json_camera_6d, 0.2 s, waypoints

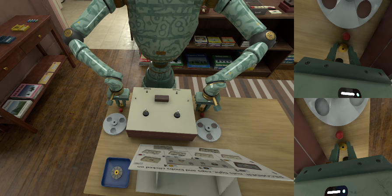R -149 38 794, 3 60 80, -100 -5 7, 24. L 307 60 761, 3 60 80, -100 -5 7, 34. Base. Camera 671, -3 -60 -80
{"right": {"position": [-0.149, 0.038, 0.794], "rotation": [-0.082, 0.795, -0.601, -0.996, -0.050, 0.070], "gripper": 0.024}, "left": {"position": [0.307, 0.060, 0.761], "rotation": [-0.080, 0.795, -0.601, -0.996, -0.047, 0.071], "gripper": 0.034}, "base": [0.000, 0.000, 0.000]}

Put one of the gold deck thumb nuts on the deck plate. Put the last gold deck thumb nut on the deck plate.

{"right": {"position": [-0.149, 0.038, 0.794], "rotation": [-0.082, 0.794, -0.602, -0.996, -0.050, 0.069], "gripper": 0.010}, "left": {"position": [0.307, 0.060, 0.761], "rotation": [-0.080, 0.795, -0.602, -0.996, -0.047, 0.071], "gripper": 0.010}, "base": [0.000, 0.000, 0.000]}
